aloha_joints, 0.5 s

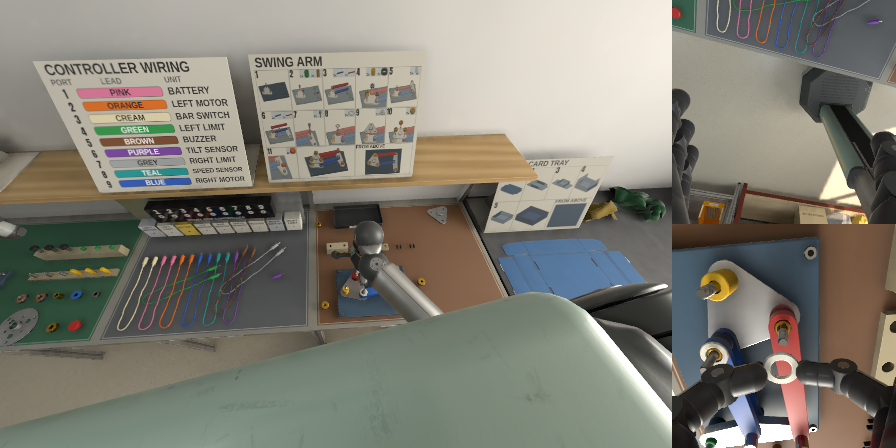R joints -4 12 -28 112 35 -105 4, 394 -163 890, 1 0 -100, 99 -17 1, 18, tips 0 -20 129, 23 86 142, 0 16 130, -23 90 139. L joints 9 139 5 117 -77 50 -148, 361 429 1380, 0 0 -100, 0 -100 0, 126, tips 0 76 145, 23 -74 147, 0 -74 147, -23 -74 147. Torso joints 901. Base. Head -13 56. Camera 122 -14 1615, 54 -13 -83, -22 -97 0
[0.159, 2.425, 0.096, 2.046, -1.345, 0.868, -2.590, 1.00, 0.000, 0.076, 0.145, 0.023, -0.074, 0.147, 0.000, -0.074, 0.147, -0.023, -0.074, 0.147, -0.076, 0.217, -0.484, 1.961, 0.617, -1.828, 0.075, 0.14, 0.000, -0.020, 0.129, 0.023, 0.086, 0.142, 0.000, 0.016, 0.130, -0.023, 0.090, 0.139, 0.901, 0.000, 0.000, 0.000, -0.227, 0.976]

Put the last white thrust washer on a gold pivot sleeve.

[0.159, 2.424, 0.095, 2.045, -1.345, 0.868, -2.591, 1.00, 0.000, 0.076, 0.145, 0.023, -0.074, 0.147, 0.000, -0.074, 0.147, -0.023, -0.074, 0.147, -0.063, 0.193, -0.497, 1.928, 0.615, -1.805, 0.081, 0.03, 0.000, -0.017, 0.128, 0.023, 0.086, 0.142, 0.000, 0.011, 0.128, -0.023, 0.091, 0.139, 0.901, 0.000, 0.000, 0.000, -0.225, 0.976]
